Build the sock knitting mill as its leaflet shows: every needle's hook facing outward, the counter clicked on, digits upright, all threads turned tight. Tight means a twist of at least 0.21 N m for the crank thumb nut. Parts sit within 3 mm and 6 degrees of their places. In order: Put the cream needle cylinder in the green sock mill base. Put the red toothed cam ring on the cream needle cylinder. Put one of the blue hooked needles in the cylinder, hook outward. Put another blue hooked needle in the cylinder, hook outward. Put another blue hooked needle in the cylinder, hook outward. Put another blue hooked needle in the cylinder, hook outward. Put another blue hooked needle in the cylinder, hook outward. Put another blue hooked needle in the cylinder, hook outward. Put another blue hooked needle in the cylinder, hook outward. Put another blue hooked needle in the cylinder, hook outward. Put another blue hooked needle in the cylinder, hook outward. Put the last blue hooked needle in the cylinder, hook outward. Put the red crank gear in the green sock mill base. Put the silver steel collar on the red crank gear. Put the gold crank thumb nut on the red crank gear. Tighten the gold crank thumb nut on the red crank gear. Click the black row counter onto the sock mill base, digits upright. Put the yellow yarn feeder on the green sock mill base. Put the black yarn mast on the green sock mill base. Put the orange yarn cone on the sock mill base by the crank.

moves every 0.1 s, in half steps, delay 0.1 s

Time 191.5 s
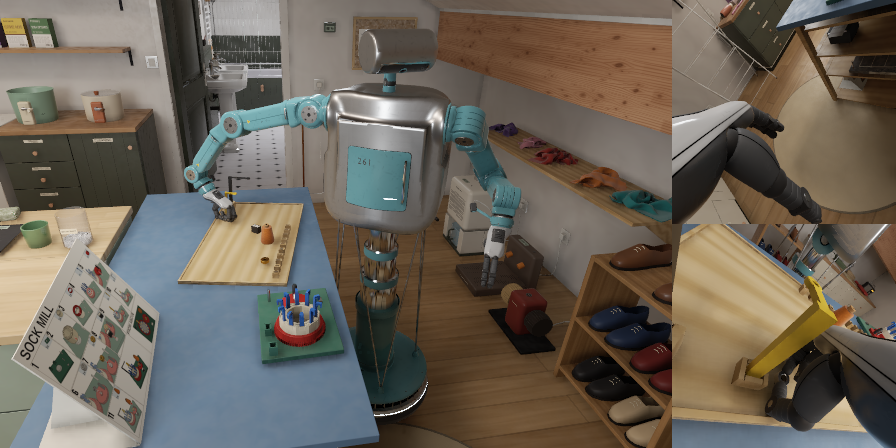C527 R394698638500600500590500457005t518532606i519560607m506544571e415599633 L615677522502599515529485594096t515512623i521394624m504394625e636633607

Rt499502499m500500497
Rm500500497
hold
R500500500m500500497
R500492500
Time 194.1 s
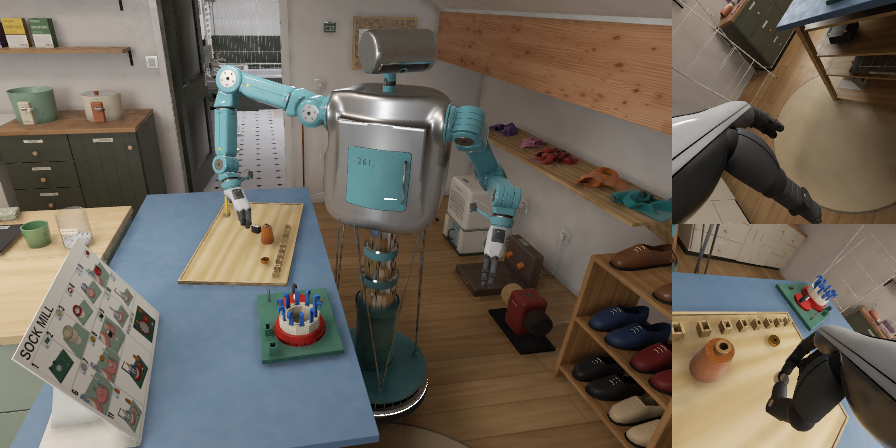C527 R427676581500600501542501409005t518532606i519560608m506545563e415565633 L615677522502599515529485594096t515512623i521394624m504394625e636633607

R560494397497536500500
R561494396500534500500
R560496394500534500500
R558498393499536502500
R557498395499538502500
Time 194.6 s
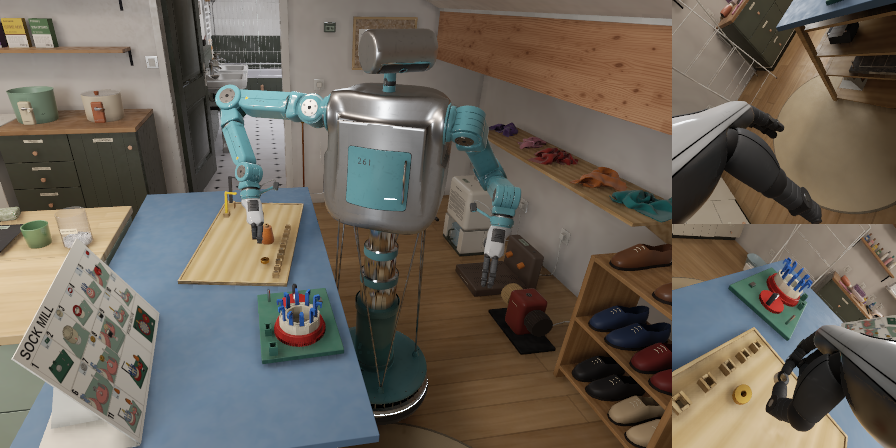C527 R444675553501600501511501401005t518532606i519560608m506545563e412589628 L615677522502599515529485594096t515512623i521394624m504394625e636633607

R558500396499538502500
R560504397499536502500
R560508397499536502500
R560512397499536502500
R559516399500536503500
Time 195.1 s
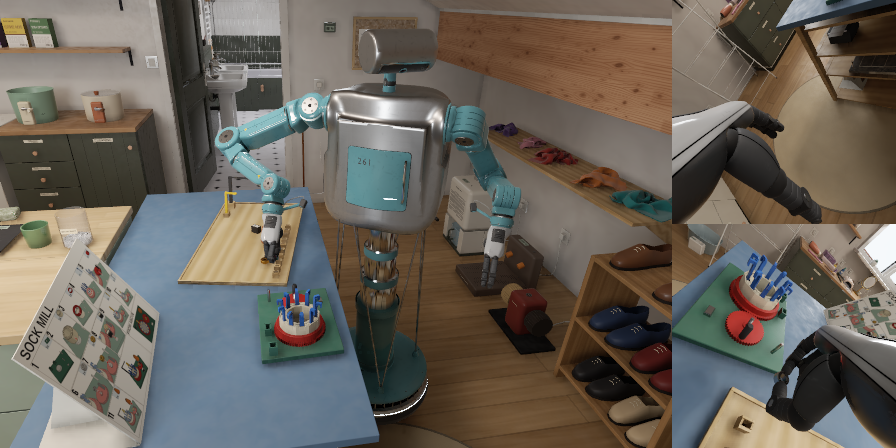C527 R460675525501600500477500403005t518532606i519560608m506545563e419619601 L615677522502599515529485594096t515512623i521394624m504394625e636633607

R555524403500534503500
R549530414499530502500
R536536441499520502500
R519534469500512500500
R504524488
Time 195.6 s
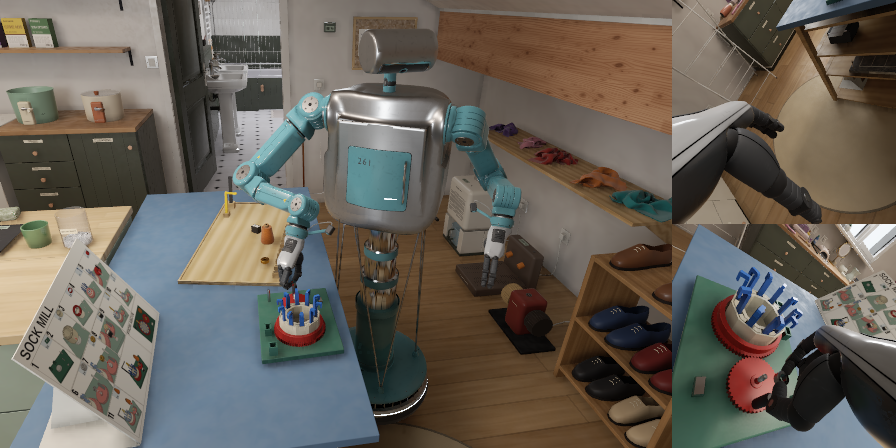C527 R473682504500600500453500412005t518532606i519560608m506545563e437633581 L615677522502599515529485594096t515512623i521394624m504394625e636633607

hold
hold
hold
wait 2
R502502501
R503506500
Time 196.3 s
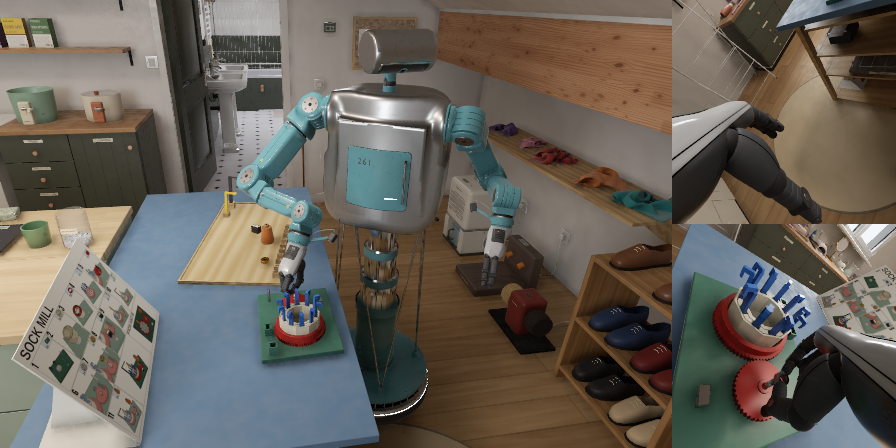C527 R473684503501600500452500412005t518532606i519560608m506545563e437633581 L615677522502599515529485594096t515512623i521394624m504394625e636633607

R503508500
R503506500
R501504498
R500504500
R500504500
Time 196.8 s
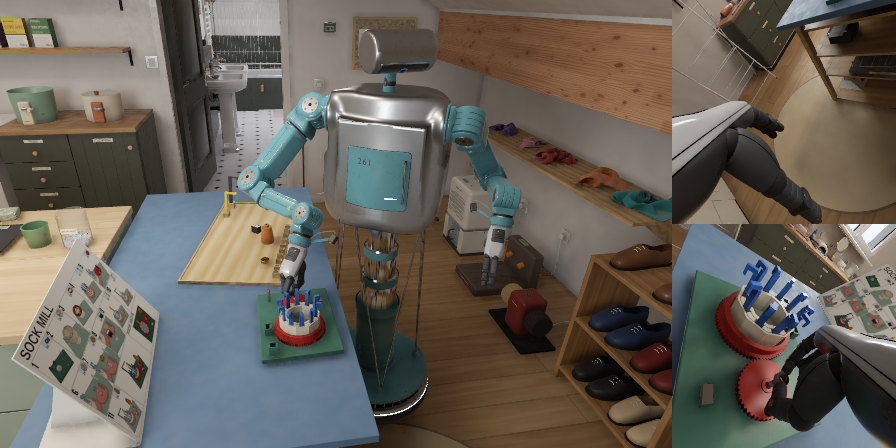C527 R473686503501600500452501412005t518532606i519560608m506545563e438634581 L615677522502599515529485594096t515512623i521394624m504394625e636633607

R500504500
R500506500
R500510500
R500512500
R500512500
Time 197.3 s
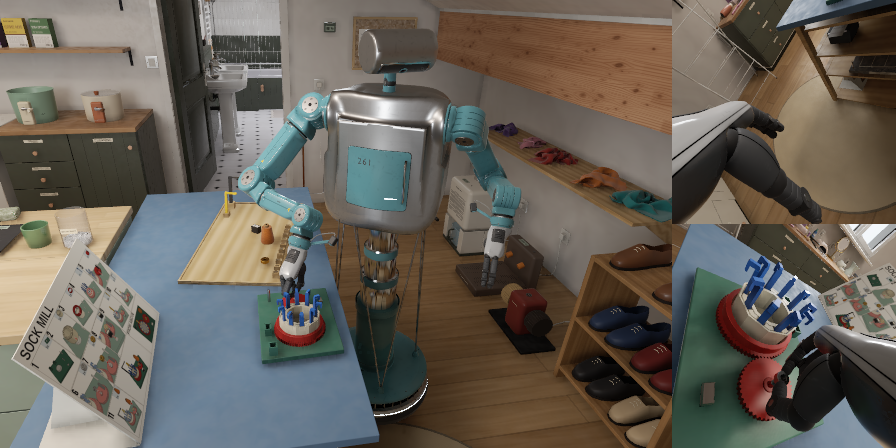C527 R473688503501600500452501412005t518532606i519560608m506545563e438635582 L615677522502599515529485594096t515512623i521394624m504394625e636633607

R500510500
R500510500
R500512500e498498499
R500512500499500502500
R500512500
